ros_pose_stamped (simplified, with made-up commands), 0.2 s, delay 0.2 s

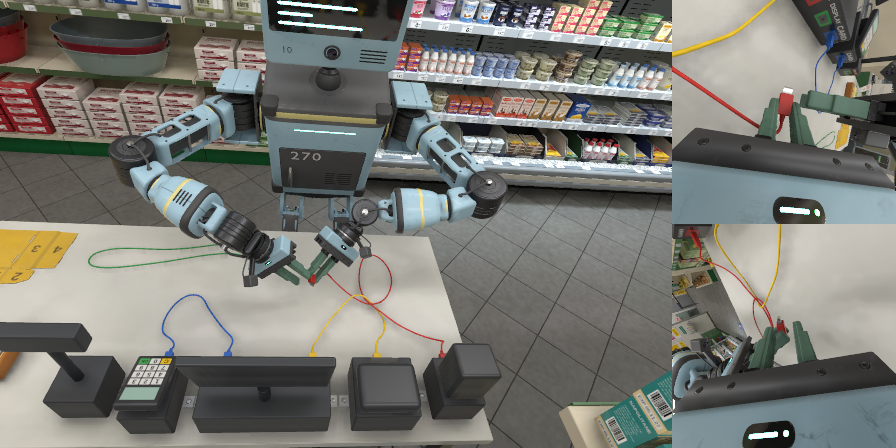R 493 -50 958, 0 70 -72, 1 -72 -70, 26. L 472 -17 939, 51 -60 -62, 0 -72 70, 17. Base. Camera 1048 -44 1665, -73 9 -68, 3 100 9
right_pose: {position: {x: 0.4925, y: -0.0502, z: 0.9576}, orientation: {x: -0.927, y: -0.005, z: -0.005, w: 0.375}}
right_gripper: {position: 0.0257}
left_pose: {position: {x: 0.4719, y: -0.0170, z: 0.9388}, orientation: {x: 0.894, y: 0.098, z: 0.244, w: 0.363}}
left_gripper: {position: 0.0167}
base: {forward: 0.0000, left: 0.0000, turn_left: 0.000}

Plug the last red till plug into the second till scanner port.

right_pose: {position: {x: 0.4880, y: -0.0936, z: 0.9771}, orientation: {x: -0.968, y: -0.005, z: -0.002, w: 0.253}}
right_gripper: {position: 0.0336}
left_pose: {position: {x: 0.5208, y: -0.0163, z: 0.9369}, orientation: {x: 0.935, y: 0.077, z: 0.252, w: 0.238}}
left_gripper: {position: 0.0000}
base: {forward: 0.0001, left: 0.0000, turn_left: 0.000}
